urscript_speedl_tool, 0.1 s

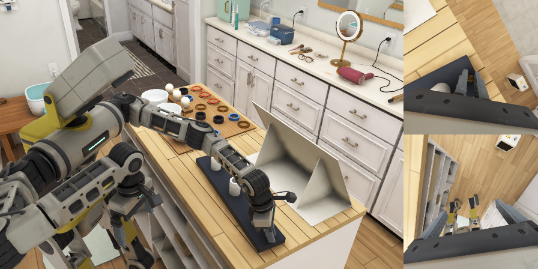R -166 670 604, 0 100 0, -44 0 -90, 110. L 214 837 709, 30 95 -8, -27 0 -96, 15. Base. Camera 881, 0 55 83, 100 0 0

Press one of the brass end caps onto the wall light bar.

speedl(in_tool([0.000, 0.000, 0.000, 0.00, 0.00, 0.00]), a=5) # right
rq_move(0) # right
speedl(in_tool([0.001, 0.004, 0.000, 0.00, 0.00, 0.00]), a=5) # left
rq_move(239) # left
set_base([0.000, 0.000, 0.00])
